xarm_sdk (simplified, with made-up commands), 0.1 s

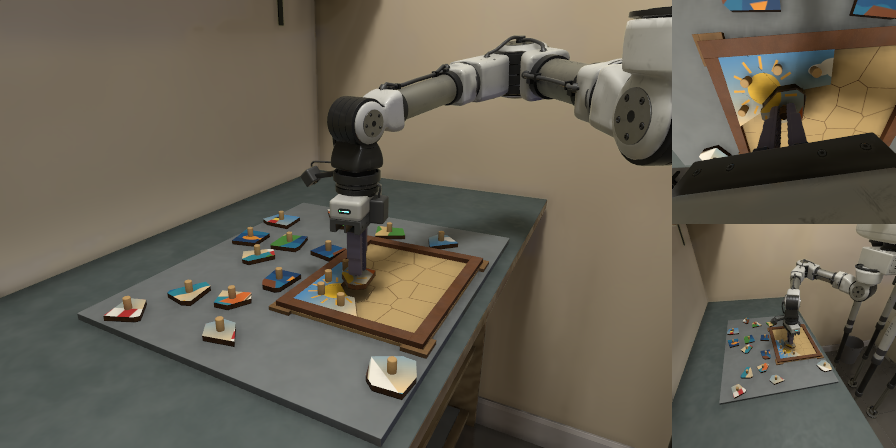R 616 41 65, -1 0 -100, 17 -99 0, 10. Base. Camera 294 650 390, 48 -81 -35, -86 -50 -1
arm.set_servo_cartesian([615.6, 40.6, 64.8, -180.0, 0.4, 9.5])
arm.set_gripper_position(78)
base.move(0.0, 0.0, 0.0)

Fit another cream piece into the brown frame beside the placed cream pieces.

arm.set_servo_cartesian([615.6, 40.6, 58.8, -180.0, 0.3, 9.4])
arm.set_gripper_position(0)
